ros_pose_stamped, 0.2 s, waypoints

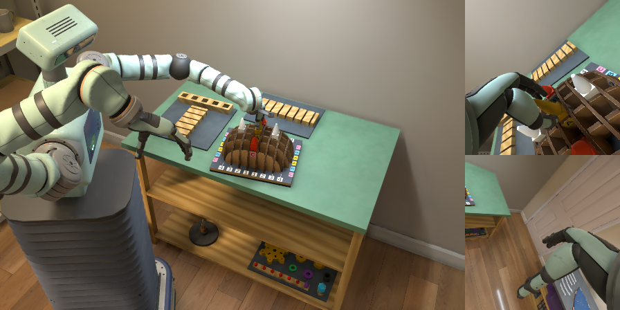R 337 -353 600, 0 0 -100, 100 0 0, 81, tips 13 -10 103, 18 89 104, 3 90 105. L 618 283 180, 3 4 -100, -33 -94 -5, 39, tips 13 -14 104, 17 -65 106, 3 -66 106. Base. Camera 442 -1022 1190, 4 74 -67, 100 -6 0
right_pose: {position: {x: 0.3368, y: -0.3531, z: 0.6002}, orientation: {x: -0.707, y: -0.707, z: 0.002, w: 0.001}}
right_gripper: {position: 0.0806}
right_thumb: {thumb_x: 0.0126, thumb_y: -0.0103, thumb_z: 0.1033}
right_index: {index_x: 0.0178, index_y: 0.0890, index_z: 0.1043}
right_middle: {middle_x: 0.0034, middle_y: 0.0896, middle_z: 0.1053}
left_pose: {position: {x: 0.6180, y: 0.2833, z: 0.1798}, orientation: {x: -0.985, y: 0.169, z: -0.011, w: 0.022}}
left_gripper: {position: 0.0389}
left_thumb: {thumb_x: 0.0126, thumb_y: -0.0138, thumb_z: 0.1044}
left_index: {index_x: 0.0175, index_y: -0.0648, index_z: 0.1058}
left_middle: {middle_x: 0.0030, middle_y: -0.0658, middle_z: 0.1057}
base: {forward: 0.0000, left: 0.0000, turn_left: 0.000}

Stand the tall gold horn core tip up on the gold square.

right_pose: {position: {x: 0.3365, y: -0.3535, z: 0.6002}, orientation: {x: -0.707, y: -0.707, z: 0.002, w: 0.000}}
left_pose: {position: {x: 0.6179, y: 0.2834, z: 0.2204}, orientation: {x: -0.985, y: 0.169, z: -0.010, w: 0.022}}
left_gripper: {position: 0.0371}
left_thumb: {thumb_x: 0.0129, thumb_y: -0.0140, thumb_z: 0.1041}
left_index: {index_x: 0.0175, index_y: -0.0645, index_z: 0.1054}
left_middle: {middle_x: 0.0030, middle_y: -0.0648, middle_z: 0.1053}
base: {forward: 0.0000, left: 0.0001, turn_left: 0.000}
